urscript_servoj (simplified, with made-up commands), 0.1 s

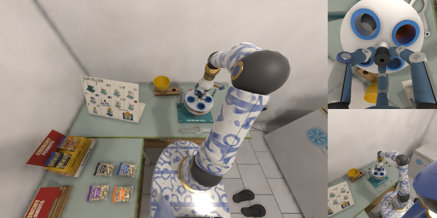R joints 21 22 12 101 -5 58 -125, 502 -91 208, 0 1 -100, -46 89 1, 29, tips 0 -23 147, 19 11 147, -19 11 147. Torso joints 588. Base. Camera 12 151 756, 57 1 -82, 1 -100 0
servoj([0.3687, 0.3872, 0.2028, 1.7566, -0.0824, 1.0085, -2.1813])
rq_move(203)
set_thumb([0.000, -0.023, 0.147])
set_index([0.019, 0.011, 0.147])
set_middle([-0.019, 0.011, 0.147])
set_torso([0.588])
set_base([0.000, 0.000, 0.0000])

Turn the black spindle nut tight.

servoj([0.3544, 0.3862, 0.1863, 1.7575, -0.0752, 1.0077, -2.1051])
rq_move(232)
set_thumb([0.000, -0.019, 0.145])
set_index([0.013, 0.008, 0.145])
set_middle([-0.015, 0.009, 0.145])
